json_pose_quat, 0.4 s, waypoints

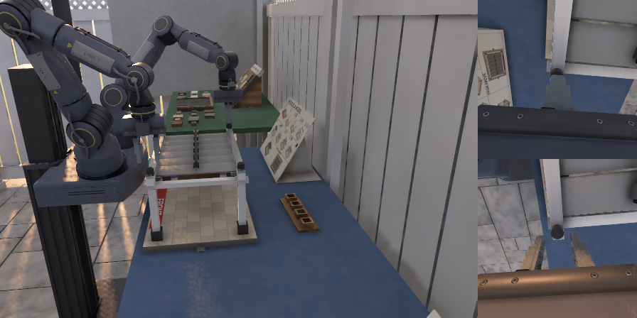R 240 -328 1062, 0 0 -100, 100 1 0, 38. L 497 95 1050, 0 0 -100, -100 -1 0, 0. Base. Camera 401 -1339 1428, 9 93 -35, 99 -10 -2
{"right": {"position": [0.240, -0.328, 1.062], "rotation": [0.002, 0.705, 0.709, -0.001], "gripper": 0.038}, "left": {"position": [0.497, 0.095, 1.050], "rotation": [0.002, 0.710, -0.704, 0.001], "gripper": 0.000}, "base": [0.000, 0.000, 0.000]}

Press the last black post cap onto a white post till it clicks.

{"right": {"position": [0.239, -0.328, 1.063]}, "left": {"position": [0.497, 0.096, 1.033]}}
